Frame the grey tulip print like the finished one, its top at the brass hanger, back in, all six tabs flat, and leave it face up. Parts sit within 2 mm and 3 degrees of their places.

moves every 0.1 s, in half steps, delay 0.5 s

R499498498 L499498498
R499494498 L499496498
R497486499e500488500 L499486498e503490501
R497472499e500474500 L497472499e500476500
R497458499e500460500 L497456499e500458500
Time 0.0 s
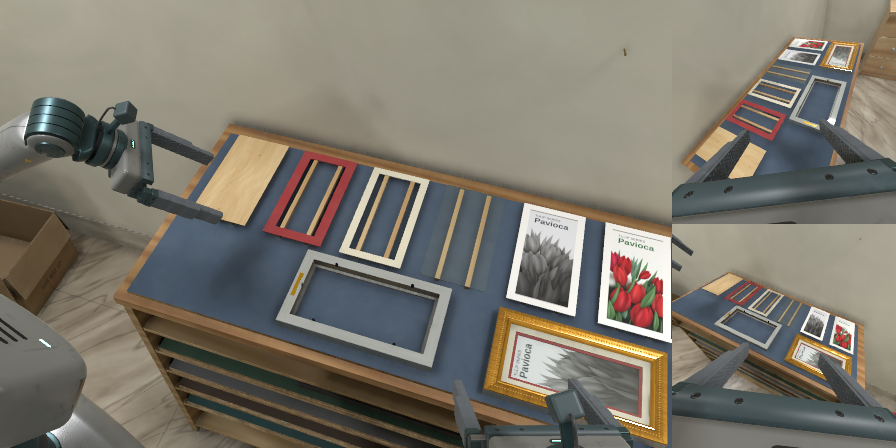C551 R551677325502566575600497500128e573693219 L443693422571568518524501403128e324693416

R498444496e502444499 L497444499e501448502
R498434496e503430496 L499434498e507442505
R499430498e503428496 L499432498e507440505
R499434498e501432497 L499434498e505442502
R499436498e500436500 L499436498e503440501
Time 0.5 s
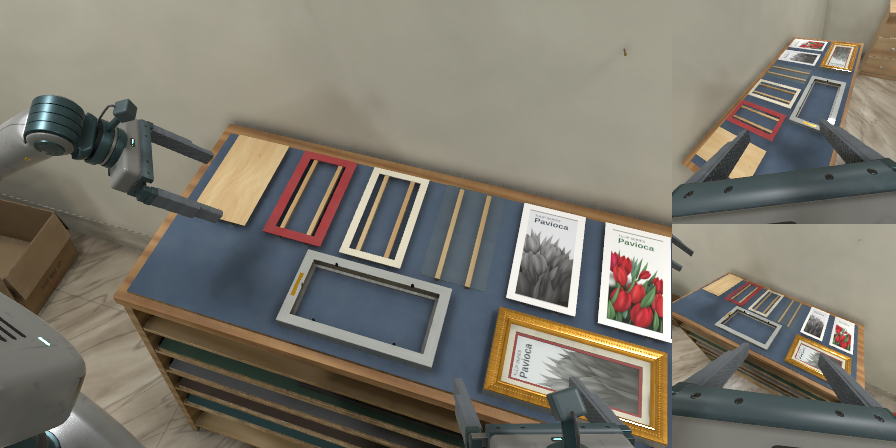C551 R551676325502566575600497500128e573691219 L443691422571568518524501403128e325692416

R497438499e500440500 L497436499e500440500
R497438499e500440500 L497438499e500440500
R497438499e500440500 L497438499e500440500
R499436498e500438500 L499436498e503440501
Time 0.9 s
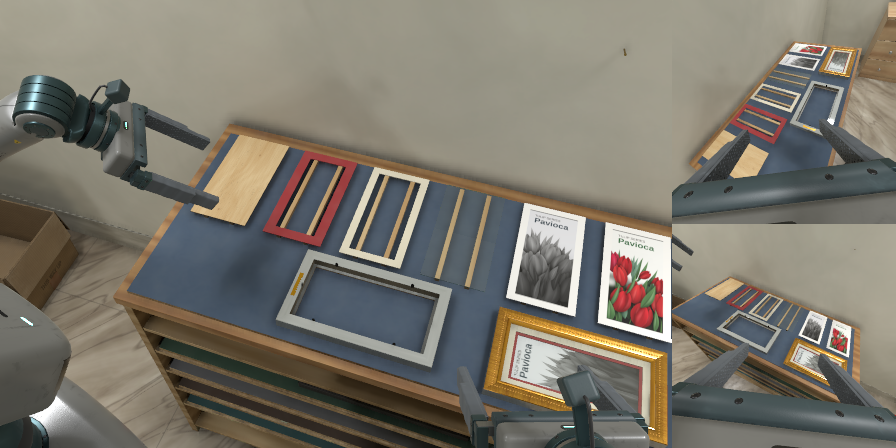C551 R551667325502566575600497500128e573682219 L443682422571568518524501403128e325683417

R499438498e500440500 L499438498e500440500
R499438498e500440500 L499438498e503440501
R499440498e500442500 L499440498e500442500
R496440497e500442500 L499440498e500442500
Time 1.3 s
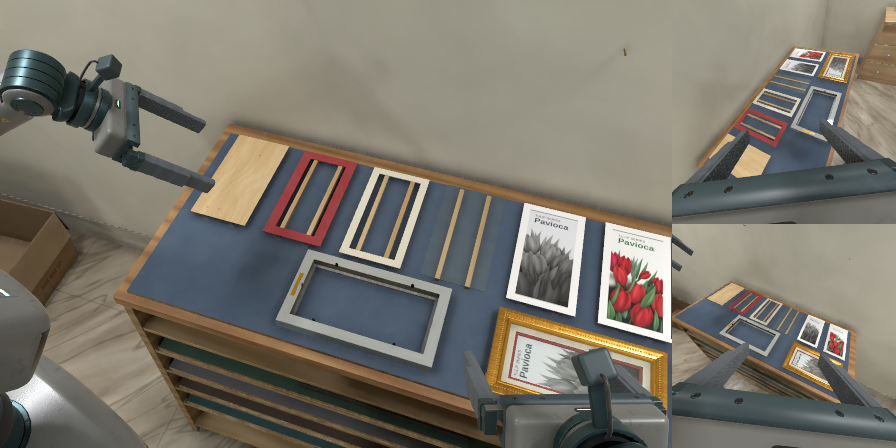C551 R551657325502566575600497500128e573672219 L443672422571568518524501403128e325674417

R496438497e500440500 L499438498e500442500
R496442497e499446503 L497442499e499442498
R499450498e498458505 L496450497e496446495
R499464498e497472504 L496464497e496462495
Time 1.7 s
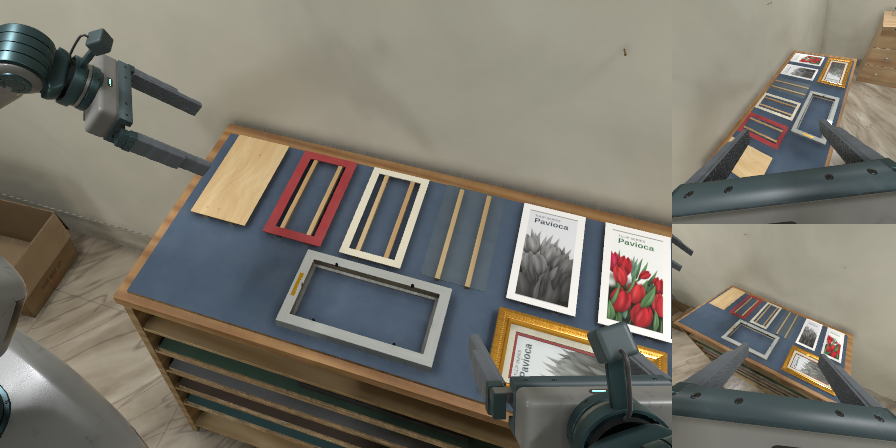C551 R551647325502566575600497500128e573662219 L443663422571568518524501403128e325664417

Le496478497
hold
hold
hold
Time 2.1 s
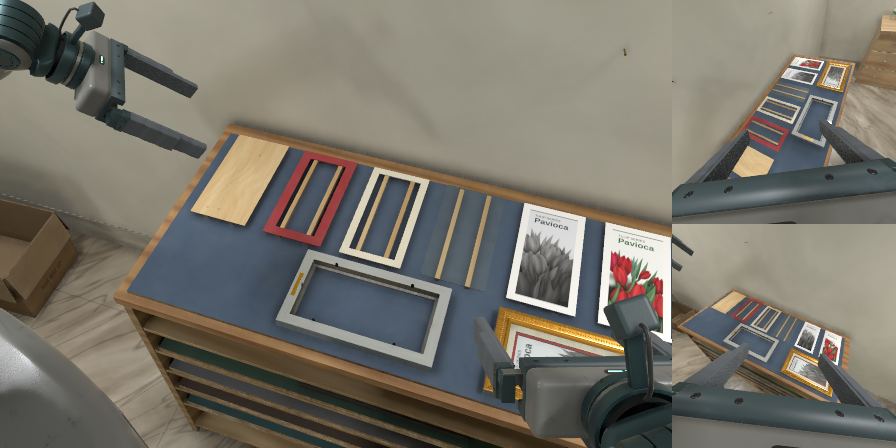C551 R551638325502566575600497500128e573653219 L443653422571568518524501403128e325655417

B501495505
L499498498 B503483515
B507467528
B510454540
